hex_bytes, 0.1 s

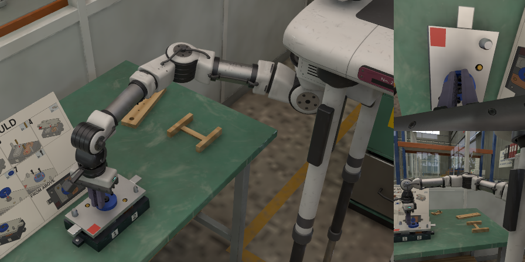R -260 1045 946, -2 100 -1, -94 -1 34, 9. Base. Camera 1935, 0 64 76, 100 0 0

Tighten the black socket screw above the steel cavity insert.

7F680B8007FE808AB7FF9800800800
